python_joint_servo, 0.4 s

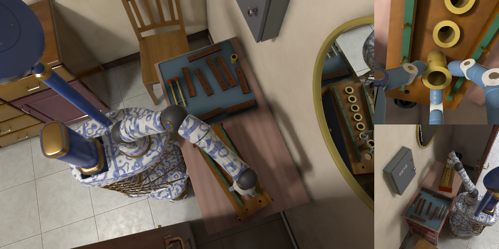R joints 16 45 -40 79 30 64 -60, 477 -359 174, 2 -3 -100, 100 0 2, 32, tips 0 -24 146, 21 12 146, -21 12 146. Torso joints 547. Base. Camera 341 -434 1400, -1 33 -94, 95 -29 -11
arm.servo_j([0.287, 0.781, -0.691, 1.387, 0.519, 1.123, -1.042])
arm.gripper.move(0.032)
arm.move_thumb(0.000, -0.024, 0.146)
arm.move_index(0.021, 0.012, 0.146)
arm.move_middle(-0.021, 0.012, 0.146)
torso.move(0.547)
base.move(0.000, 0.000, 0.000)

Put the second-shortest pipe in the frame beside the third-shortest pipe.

arm.servo_j([0.299, 0.814, -0.665, 1.416, 0.538, 1.061, -1.056])
arm.gripper.move(0.017)
arm.move_thumb(0.000, -0.019, 0.145)
arm.move_index(0.012, 0.008, 0.142)
arm.move_middle(-0.013, 0.008, 0.143)
